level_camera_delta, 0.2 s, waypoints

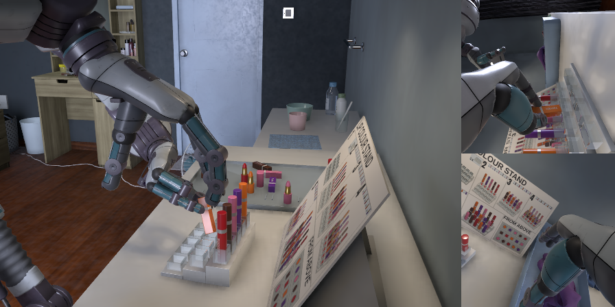R -89 209 550, 0 100 0, 97 0 -23, 119, tips 21 -14 152, 30 130 154, 6 130 155. L -60 364 834, 80 42 -42, 33 27 90, 4, tips 23 -41 153, 24 -75 155, 9 -56 80. Base. Camera 462, 0 30 96, 100 0 0

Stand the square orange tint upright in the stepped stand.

R500500500500500500500t500500500i500500500 L503501495509500505496t501494499i501506498m500500500 B500500500
